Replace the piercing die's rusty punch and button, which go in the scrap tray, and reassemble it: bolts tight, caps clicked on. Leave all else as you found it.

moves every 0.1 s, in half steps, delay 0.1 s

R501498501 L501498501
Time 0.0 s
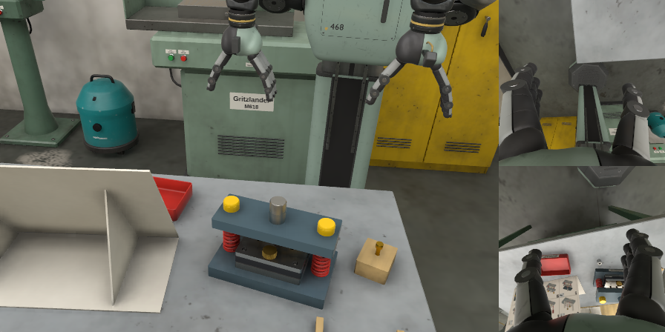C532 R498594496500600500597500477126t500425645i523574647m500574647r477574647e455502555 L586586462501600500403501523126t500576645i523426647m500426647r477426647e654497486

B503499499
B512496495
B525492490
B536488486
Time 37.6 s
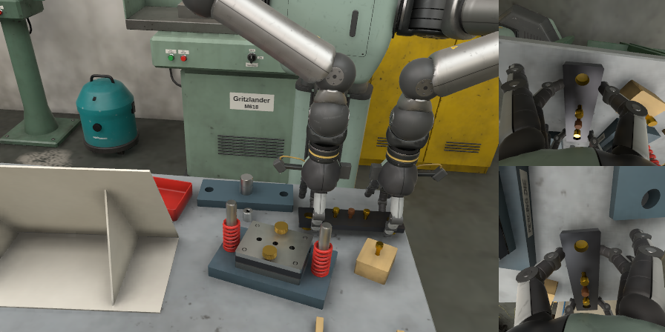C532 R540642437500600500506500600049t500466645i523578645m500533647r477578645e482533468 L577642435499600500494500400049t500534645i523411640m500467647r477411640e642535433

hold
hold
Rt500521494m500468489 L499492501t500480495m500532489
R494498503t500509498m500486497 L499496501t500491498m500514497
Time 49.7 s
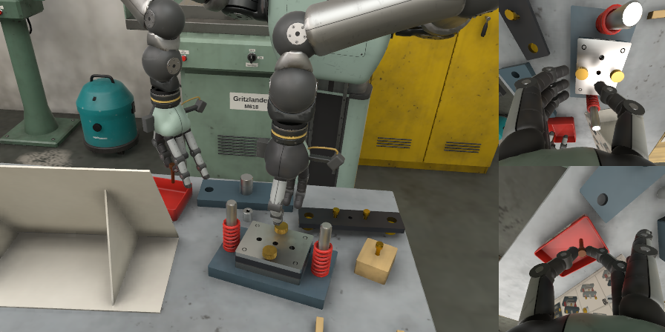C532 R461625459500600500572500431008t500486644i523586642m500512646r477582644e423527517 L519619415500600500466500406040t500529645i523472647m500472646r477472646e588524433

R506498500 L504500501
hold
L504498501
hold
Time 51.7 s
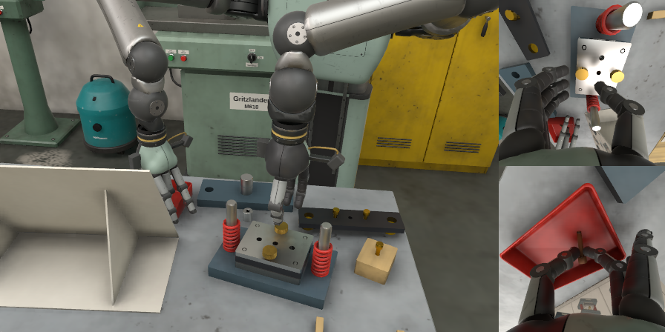C532 R453643451500600500573500432002t500488643i523587642m500509645r477582644e424536510 L520619415500600500466500406040t500529645i523472647m500472646r477472646e589524432

R503500500t500504499i500501499m500494498
Rt500501500i500501500m500499500
Rt500499500m500501500
R501498501i500501499
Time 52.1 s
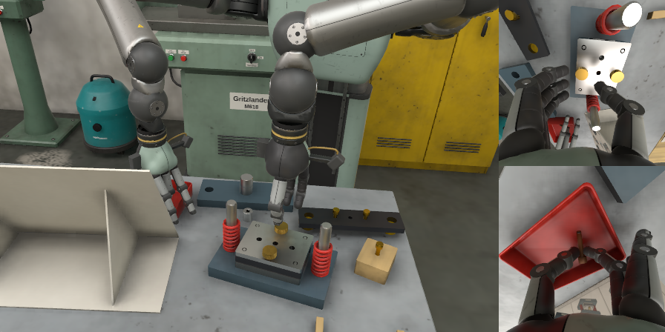C532 R453643451500600500573500432005t500487644i523586642m500510646r477582644e424536510 L520619414500600500466500406040t500529645i523472647m500472646r477472646e589524432

Rt500499499m500500499
R501494501t500498500i500502499m500501500r500501499
R501476501t500494500m500506500r500503499
R504454498t500491501i500508494m500510501r500511493
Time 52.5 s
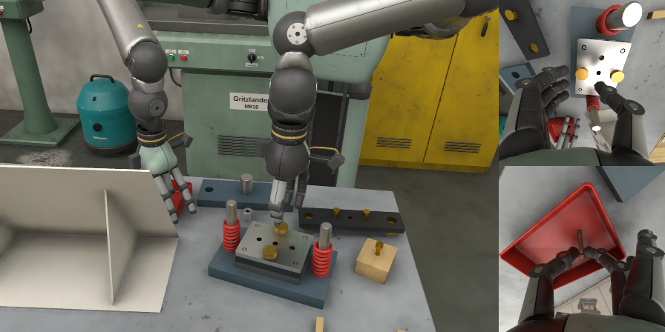C532 R453641451500600500573500432009t500485643i523588640m500512645r477583643e424535510 L520619414500600500466500406040t500529645i523472647m500472646r477472646e589524432

R519444485i500510492m500509501r500515490e514470488
R534442469m500506501e528466469
R545444457t500497501r500509493
R547448451i500505496
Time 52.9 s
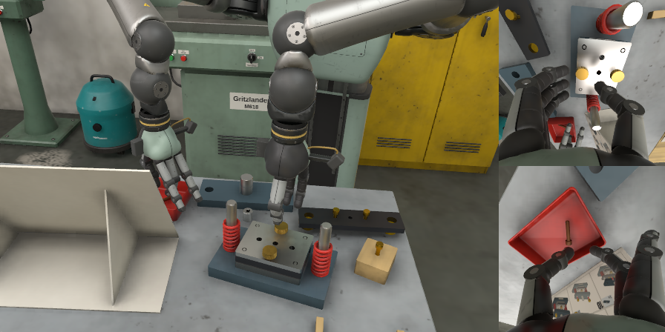C532 R459629445500600500574500432025t500478644i523593637m500521646r477595635e428528506 L520619415500600500466500406040t500529645i523472647m500472646r477472646e589524432

R542454457i500505496m500501500r500504497
R534464469t500499500i500505496r500504497
R519478485r500504497
Rr500504496
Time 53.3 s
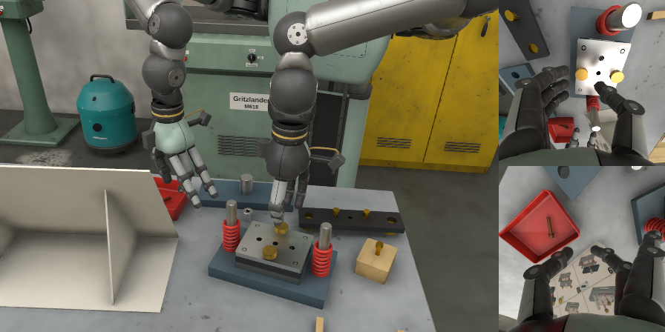C532 R466622438500600500573500432027t500477645i523595635m500522647r477599632e434525500 L520619414500600500466500406040t500529645i523472647m500472646r477472646e589524433

R501500501i500504497
Rr500503497
Ri500504497
Ri500504496
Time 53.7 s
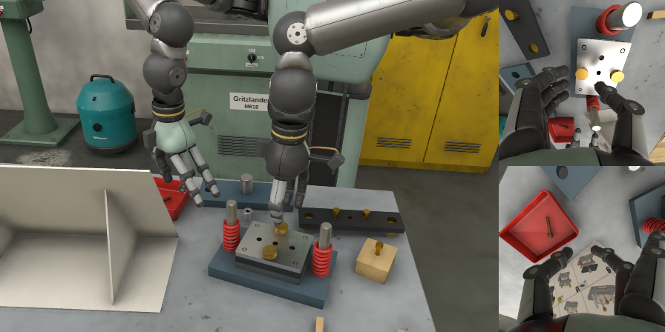C532 R466622438500600500573500432027t500477645i523598633m500522647r477602629e434525500 L520619414500600500466500406040t500529645i523472647m500472646r477472646e589524433

Ri500504496 L504510501t500498500i500502500m500503500r500502500
L503526500t500492498i500504499m500504499r500504499
R501498501 L501538501t500499500i500501500m500501500r500501500
L501542501t500496499i500502500m500502500r500502500
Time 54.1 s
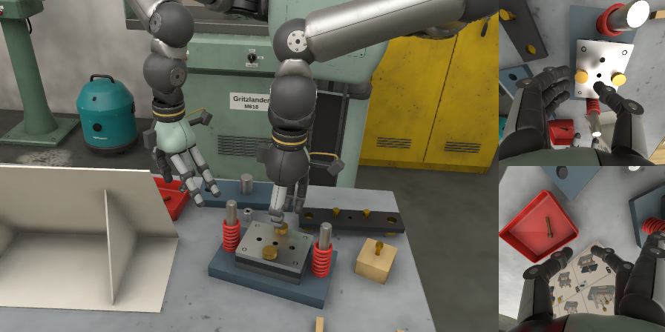C532 R466622438500600500574500432027t500477645i523598633m500522647r477602629e434525500 L520624414500600500466500406033t500526644i523474646m500474646r477474646e588527432

L501530501t500502501i500500501m500500501r500500501
L503514503
hold
hold
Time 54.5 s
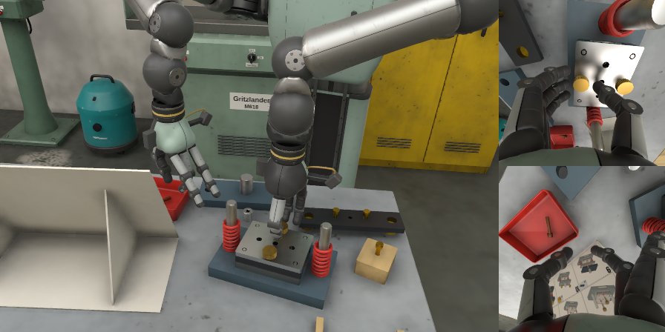C532 R466622438500600500574500432027t500477645i523598633m500522647r477602629e434525500 L520629414500600500466500406035t500527645i523474647m500474647r477474647e588529431

hold
L539498492
L570498479
L551496468500500500500
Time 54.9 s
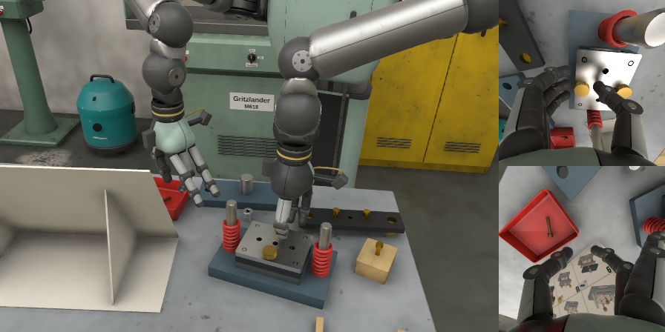C532 R465622438500600500573500432027t500477645i523598633m500522647r477602629e434525500 L527629412500600500466500406035t500527645i523474647m500474647r477474647e594529430

L501498466
L447500493
L415500523
L404496540r500507499
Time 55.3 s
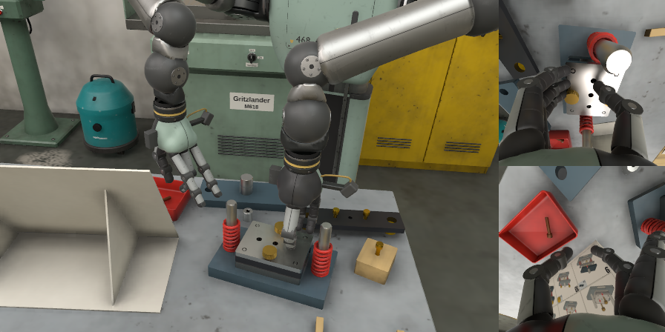C532 R466622438500600500574500432027t500477645i523598633m500522647r477602629e434525500 L521629410501600500466501406040t500527645i523474647m500470648r477469648e586530431

L427496542r500508498
L496498540i500503499m500507498r500502499e503494500
L568500529m500502499
L599498495
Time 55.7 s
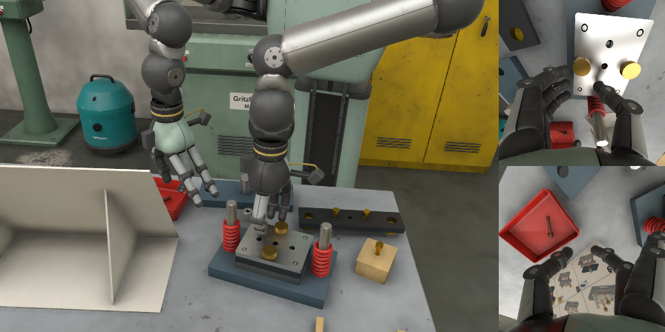C532 R465622438501600500573500432027t500477645i523598633m500522647r477602629e434525500 L517629418501600500466500406034t500527645i523474647m500475646r477475646e586529431

L589496459
L547498445t500496499
L495498452
L444500490t500499500
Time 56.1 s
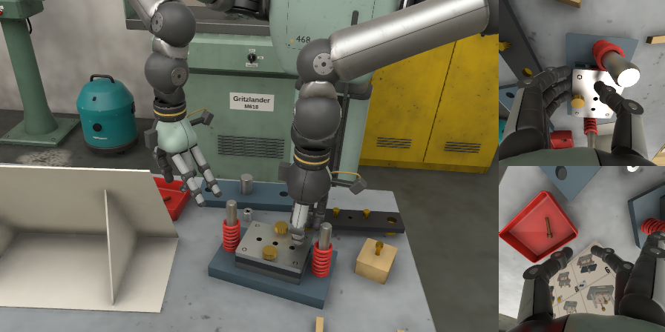C532 R466622438500600500574500432027t500477645i523598633m500522647r477602629e434525500 L528628408500600500466500406035t500528645i523475647m500475646r477475646e594529430

L415498523
L403498542
L424498542r500510499
L495498541m500509499r500503500e501494501
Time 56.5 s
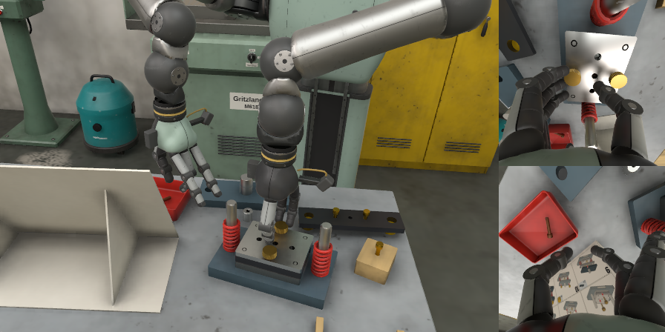C532 R466622438500600500574500432027t500477645i523598633m500522647r477602629e434525500 L512628414500600500465501406037t500527645i523469647m500472647r477474646e579531433

L564498534i500506499m500503500
L596496498i500502500m500501500
L589496459m500499500
L550500445t500496499
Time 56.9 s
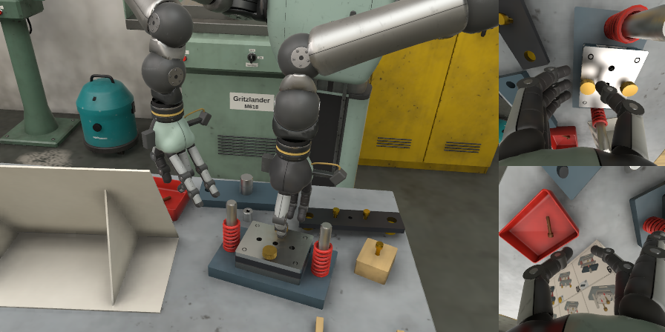C532 R466622438500600500573500432027t500477645i523598633m500522647r477602629e434525500 L527628413500600500466500406036t500529645i523475647m500475646r477475646e595529429

L495500452
L443498489
L415498523
L403498542
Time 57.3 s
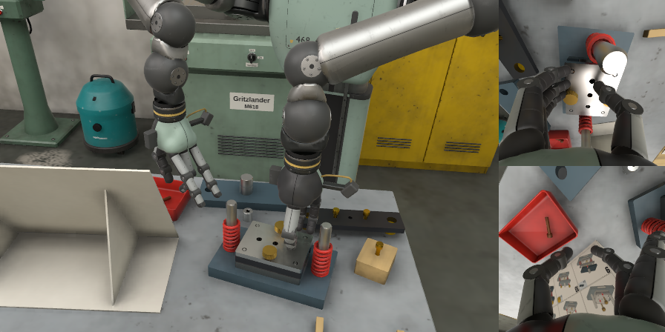C532 R466622438500600500574500432027t500477645i523598633m500522647r477602629e434525500 L521628410501600501465501406040t500527645i523475647m500469647r477467648e586530431

L424498542r500510498
L495498541m500509499r500503499e503494500
L564498534i500506499m500503500
L596496498m500501500r500499500
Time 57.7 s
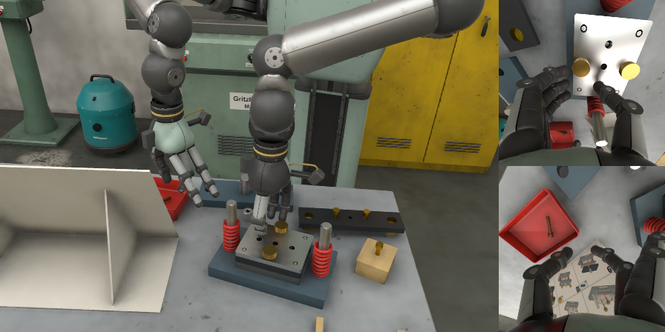C532 R465622438501600500573500432027t500477645i523598633m500522647r477602629e434525500 L517628418501600500466500406034t500527645i523474647m500475646r477476646e586529431

L590498460
L548500447
L495498452
L444498487
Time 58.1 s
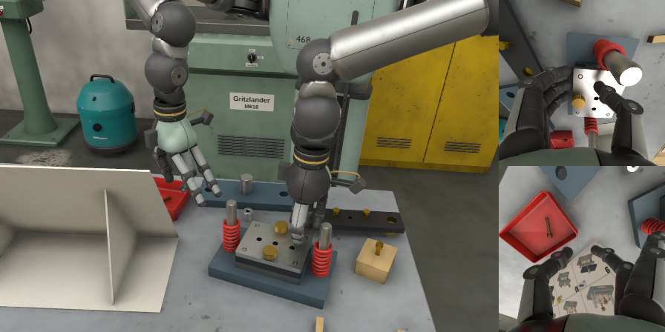C532 R466622438500600500574500432027t500477645i523598633m500522647r477602629e434525500 L528628408500600500466500406035t500527645i523475647m500475647r477475646e594530429

L415498523
L404498540r500509500
L423498543r500510499
L495500541i500502499m500508499r500503500e503494500
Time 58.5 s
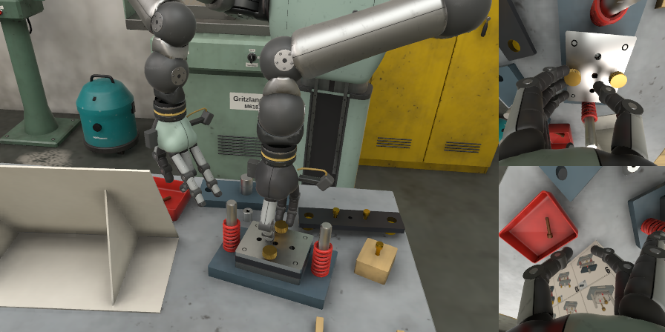C532 R466622438500600500574500432027t500477645i523598633m500522647r477602629e434525500 L512628414501600500465501406037t500527645i523470648m500472647r477474647e579531433

L564498534i500506499m500503500
L596496498i500502500m500501500r500499500
L588498459
L550500445m500499500
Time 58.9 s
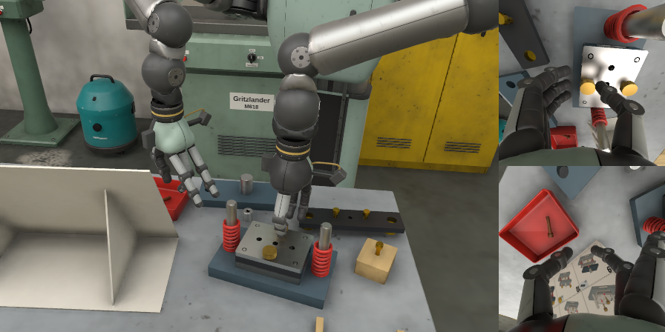C532 R466622438500600500573500432027t500477645i523598633m500522647r477602629e434525500 L527628413500600500466500406036t500529645i523475647m500475647r477475647e595529429

L495498452
L444500487
L413498524i500499500
L400496542r500508499
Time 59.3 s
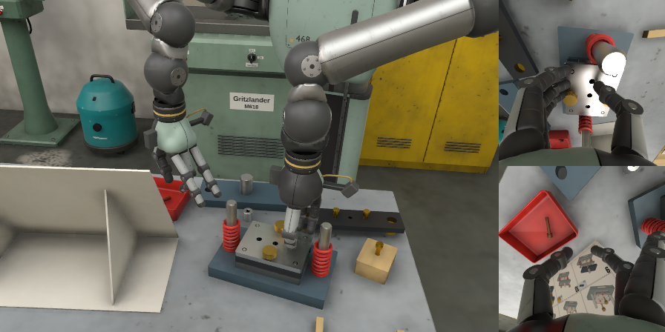C532 R466622438500600500574500432027t500477645i523598633m500522647r477602629e434525500 L521628410501600501466501406040t500527645i523475647m500470647r477467648e586531431

L423498543m500505499r500510498
L495500541m500508498r500503499
L565498535i500507498m500503499e567486482
L599496498i500503499m500501500
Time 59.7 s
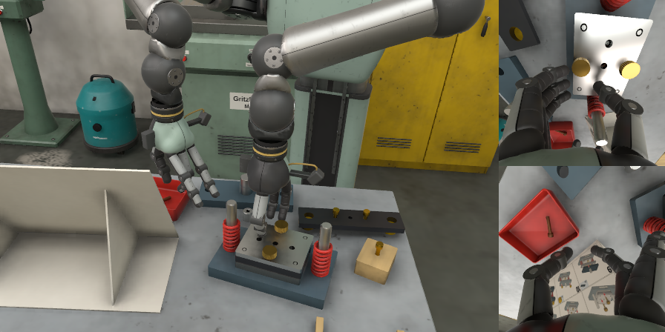C532 R465622438501600500573500432027t500477645i523598633m500522647r477602629e434525500 L517628418501600500466500406035t500527645i523474647m500475646r477475646e586530431

L590496460i500501500r500499501
L548500447
L496498451
L444500487
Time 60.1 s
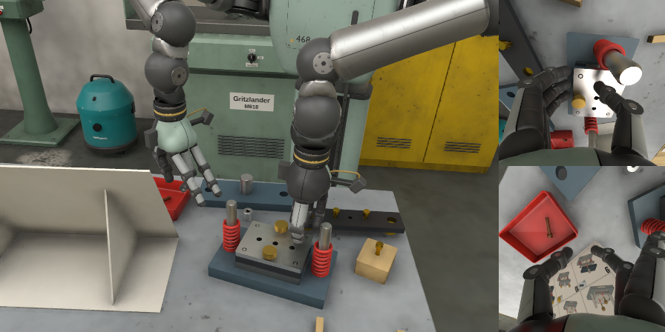C532 R466622438500600500574500432027t500477645i523598633m500522647r477602629e434525500 L528628408500600500466500406035t500527645i523475647m500475646r477474647e594530429

L413498524
L401498540r500508499
L424498539r500509498
L493498523m500508498r500503499
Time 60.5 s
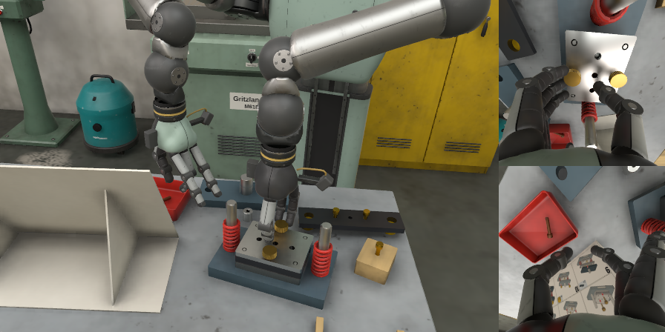C532 R466622438500600500574500432027t500477645i523598633m500522647r477602629e434525500 L512628414501600500465501406037t500527645i523469648m500473647r477474647e579532433

L554498506i500507499m500502500
L558498498i500504499
L527496500i500501499
hold
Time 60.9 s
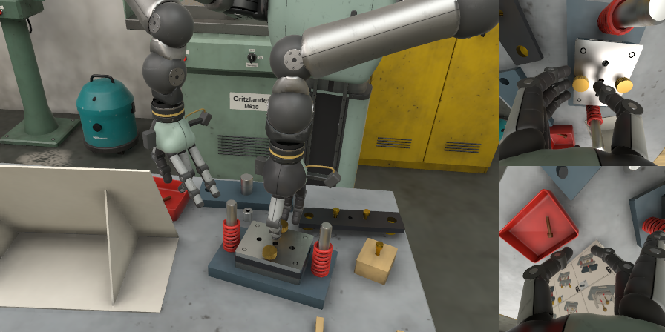C532 R466622437500600500574500432027t500477645i523598633m500522647r477602629e434525500 L520628414500600500466500406035t500527645i523475646m500475647r477475646e588531430

Li500499500
L500500503
hold
L525498496e513494498
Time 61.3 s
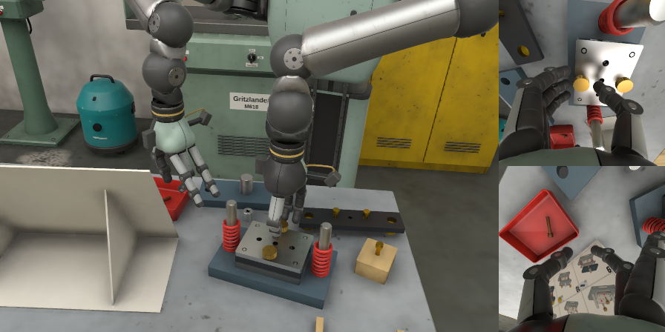C532 R466622438500600500573500432027t500477645i523598633m500522647r477602629e434525500 L519628414500600500466500406035t500527645i523475646m500475647r477475646e588531430

L560498487e548490492
L560498476
L525498463
L473498476
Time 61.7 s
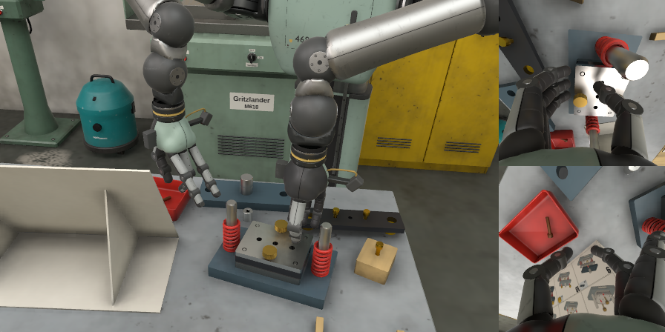C532 R466622438500600500574500432027t500477645i523598633m500522647r477602629e434525500 L529628409500600500466500406035t500527645i523475646m500475647r477475646e595529429

L428500508
L407498534r500502500
L410500540r500510499
L457498539m500509498
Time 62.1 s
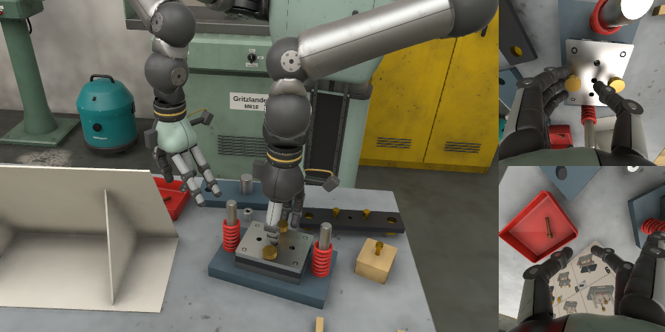C532 R466622438500600500574500432027t500477645i523598633m500522647r477602629e434525500 L514628413501600500466501406038t500527645i523469647m500471647r477473647e580531433

L533498538i500506499m500504499r500501500
L586498515m500501500
L596496474
L571498451e548494492
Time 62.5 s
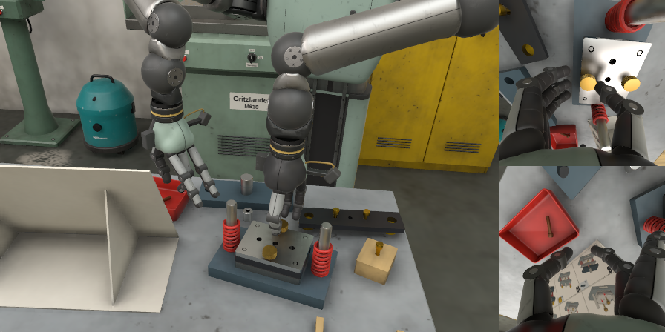C532 R466622438500600500573500432027t500477645i523598633m500522647r477602629e434525500 L525628415500600500466500406036t500529645i523474646m500475647r477475647e593530429

L521498449
L469498472
L427500509
L410498534
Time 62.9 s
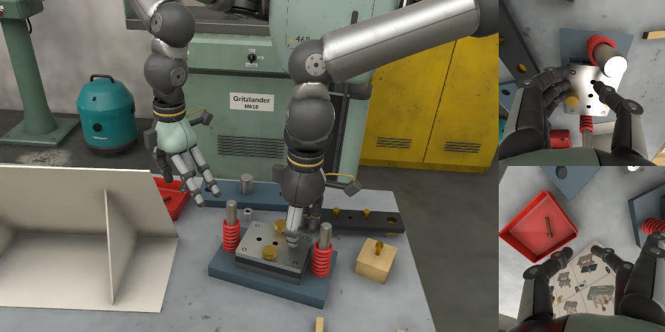C532 R466622438500600500574500432027t500477645i523598633m500522647r477602629e434525500 L522628409500600501465501406035t500527645i523474646m500474647r477466648e588530430

L416500540r500510498
L464500537m500508498r500504499
L534500536m500503499r500501500
L566498519
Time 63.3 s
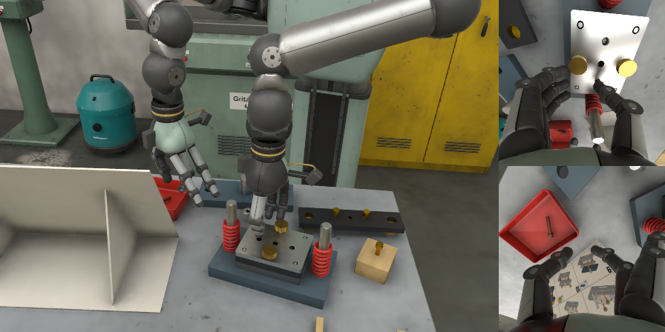C532 R465622438501600500573500432027t500477645i523598633m500522647r477602629e434525500 L515628417501600500466500406035t500527645i523474646m500475646r477475646e584531432

L540496488i500501500
L510498477
hold
L499498499
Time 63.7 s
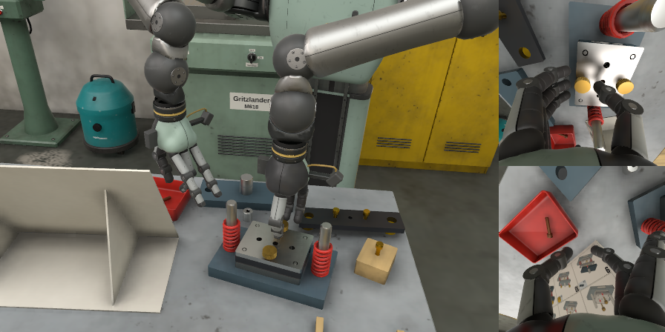C532 R466622438500600500574500432027t500477645i523598633m500522647r477602629e434525500 L520628414500600500466500406035t500527645i523475646m500475646r477474647e588531430

hold
hold
hold
L501472501
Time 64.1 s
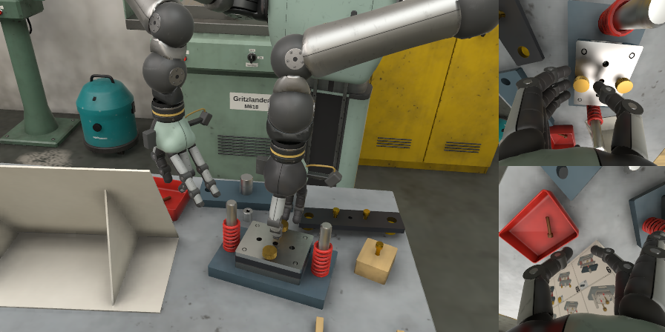C532 R466622438500600500574500432027t500477645i523598633m500522647r477602629e434525500 L520628414500600500466500406035t500527645i523475646m500475646r477474647e588531430

L498448496
L488454468e477474514
L480476436
L475502423
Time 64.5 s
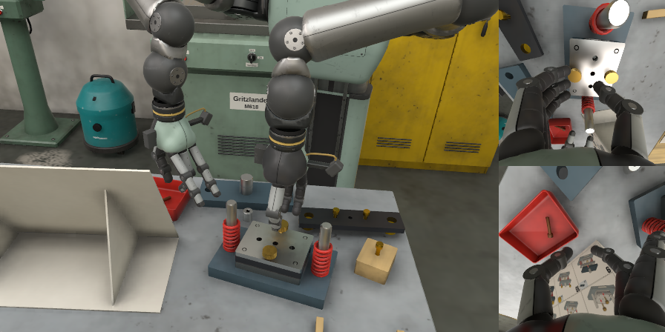C532 R466622438500600500574500432027t500477645i523598633m500522647r477602629e434525500 L517620407500600500466500406035t500527645i523475646m500475646r477474647e584526433

L475524432
L485540460
L497544489
L504528501
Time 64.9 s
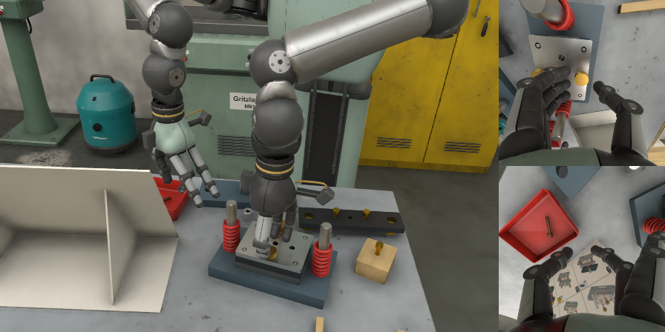C532 R466622438500600500574500432027t500477645i523598633m500522647r477602629e434525500 L513627397500600501466501406035t500527645i523475646m500475646r477474647e575533434

L504508504
hold
hold
L541500491
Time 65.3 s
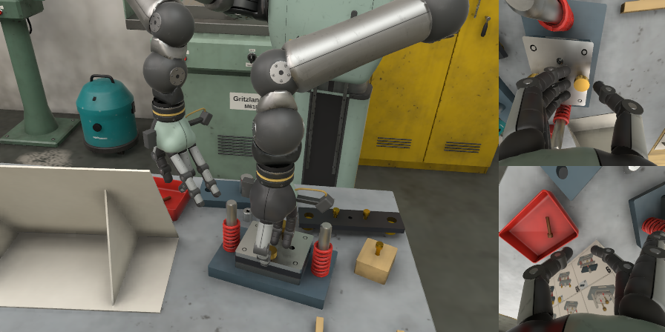C532 R466622438500600500574500432027t500477645i523598633m500522647r477602629e434525500 L513628398500600500466500406035t500527645i523475646m500475646r477474647e575534434

L571498481
L551498468
L501498466
L447500493
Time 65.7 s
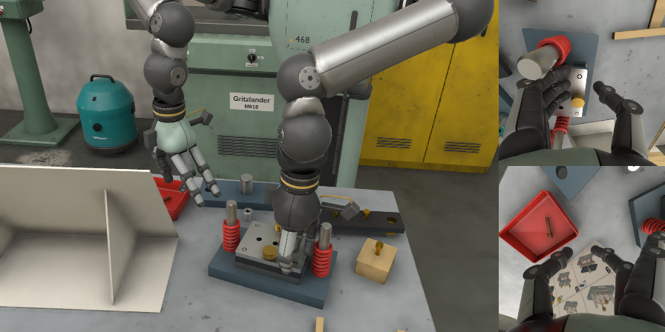C532 R466622438500600500574500432027t500477645i523598633m500522647r477602629e434525500 L522628391500600500466500406035t500527645i523475646m500475646r477474647e581534432

L415500526
L404496540
L427498542r500508498
L496500540m500507499r500503500
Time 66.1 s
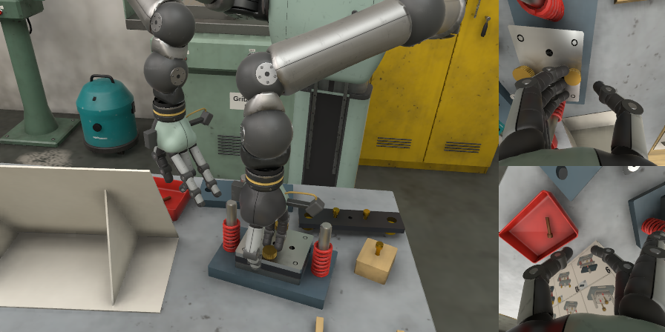C532 R466622438500600500574500432027t500477645i523598633m500522647r477602629e434525500 L506628397500600500465500406037t500527645i523469647m500473647r477474647e566537438

L567498531i500506499m500502500r500501500
L599494495i500502500r500499500
L590496460
L548498447
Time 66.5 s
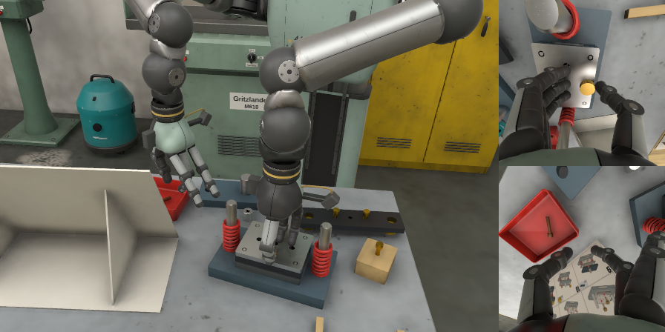C532 R466622438500600500574500432027t500477645i523598633m500522647r477602629e434525500 L521629396500600500466500406036t500528645i523475646m500475647r477475646e584533431

L495498452
L443500489
L415498526
L404498543r500510499
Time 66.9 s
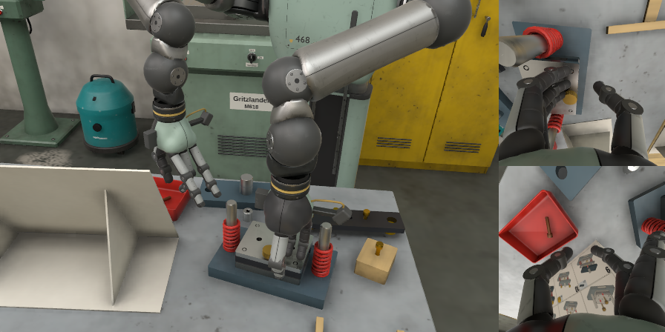C532 R466622438500600500574500432027t500477645i523598633m500522647r477602629e434525500 L515628392501600501466501406040t500527645i523475647m500469647r477466647e572536435

L423500543r500511499
L489500539m500509499r500503500
L556498534i500507499m500503500
L592494505i500502500m500501500
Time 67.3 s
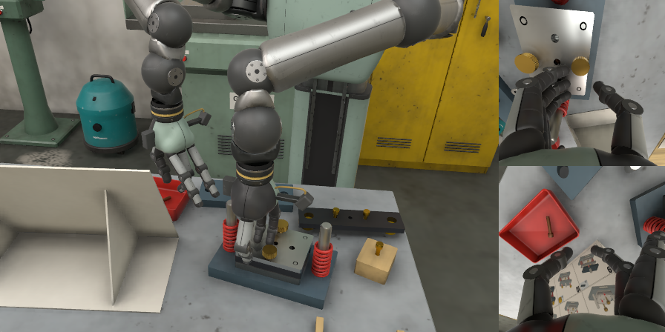C532 R465622438501600500573500432027t500477645i523598633m500522647r477602629e434525500 L510629401501600500466500406034t500527645i523474647m500475647r477475646e574535434

L593496468m500499500r500499500
L562500449
L510498447
L456498477
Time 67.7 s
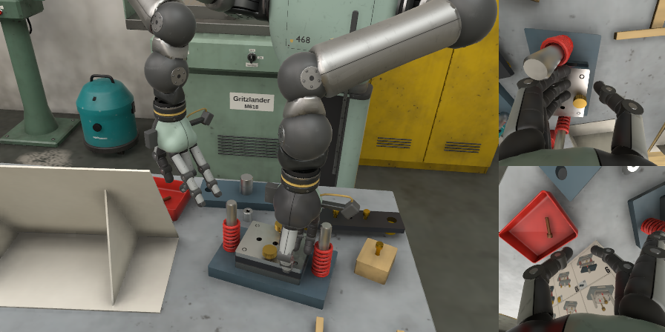C532 R466622438500600500574500432027t500477645i523598633m500522647r477602629e434525500 L522628391500600500466500406035t500528645i523475647m500475647r477475647e582535431

L420498514
L404498540
L416498542r500513498
L469502540m500511498r500505499
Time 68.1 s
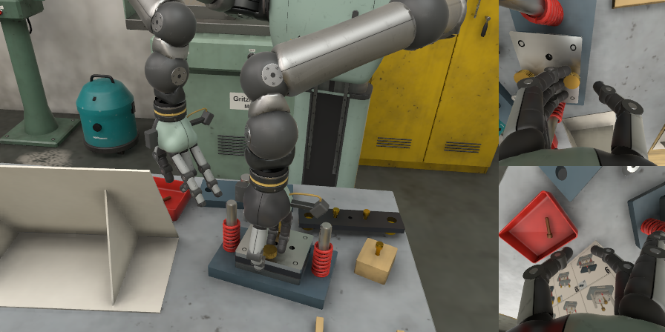C532 R466622438500600500574500432027t500477645i523598633m500522647r477602629e434525500 L507628396501600500466501406038t500527645i523468648m500471647r477474647e566538438

L536500538m500504499r500501500
L586496515i500503499
L595494478
L574498454
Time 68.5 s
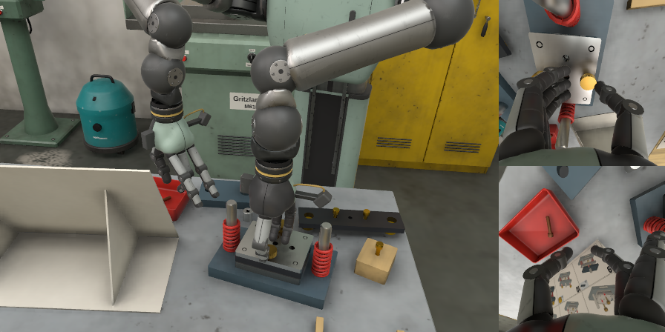C532 R466622438500600500573500432027t500477645i523598633m500522647r477602629e434525500 L519628398500600500466500406036t500529645i523475647m500475646r477475646e583535431

L523498448
L471498466
L429500504
L408498533
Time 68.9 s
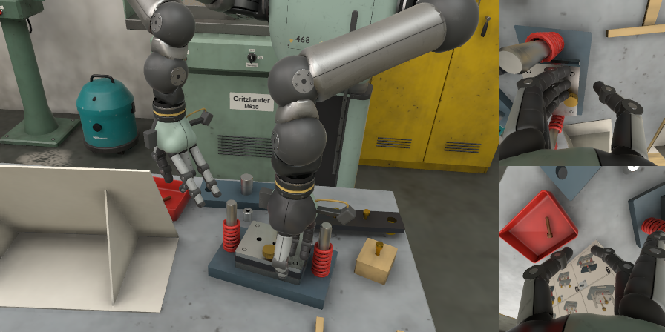C532 R466622438500600500574500432027t500477645i523598633m500522647r477602629e434525500 L517628391500600501466501406035t500527645i523475646m500475646r477463648e575538434

L411498541r500513498
L447500541
L513500539m500506499r500502500e543484479
L572498528i500505499m500502500e593468460
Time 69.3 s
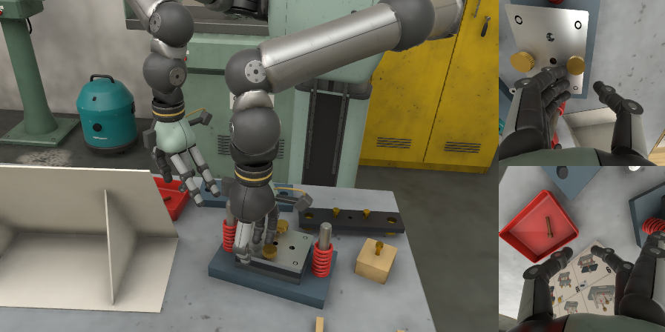C532 R465622438501600500573500432027t500477645i523598633m500522647r477602629e434525500 L507629400501600500465500406035t500527645i523473647m500474646r477475646e570537436

L593494495i500502500r500499500e590476466
L587496460
L545498447m500499500
L495498452
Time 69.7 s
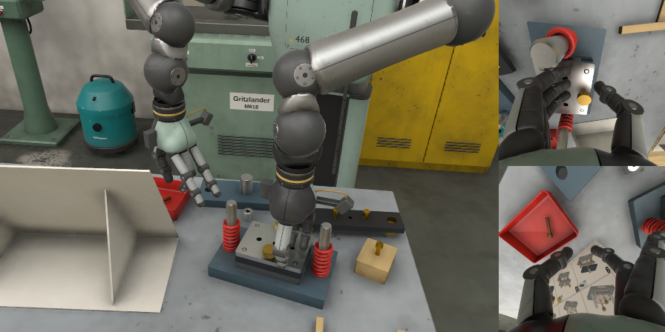C532 R466622438500600500574500432027t500477645i523598633m500522647r477602629e434525500 L523628393500600500466500406035t500528645i523475647m500475646r477475646e584534431

L443500489
L415498523i500499500
L403498542r500509499
L423500543m500506500r500511499
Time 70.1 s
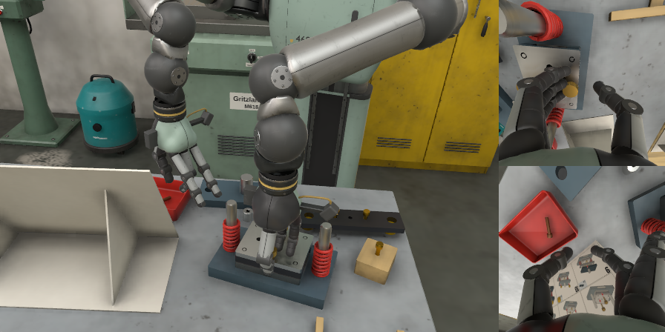C532 R466622438500600500574500432027t500477645i523598633m500522647r477602629e434525500 L510628395501600500465501406043t500527645i523472647m500466647r477472647e568538437

L492502541i500502500m500510499r500504500
L560498535i500508499m500504500r500501500
L596494501i500503499m500501499r500499500
L593494463i500501500m500499500
